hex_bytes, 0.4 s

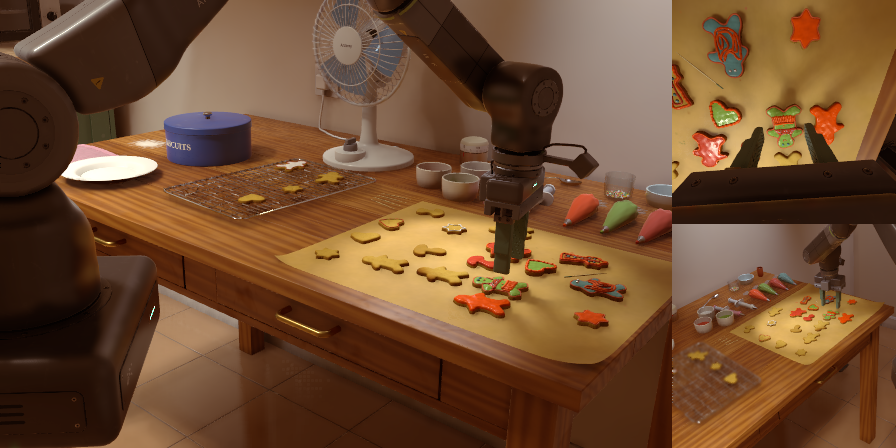R 241 378 933, 0 100 0, -50 0 -87, 53. Camera 428, 0 33 94, 100 -1 0

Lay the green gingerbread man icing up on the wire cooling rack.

81B7F38367F67FA81D848
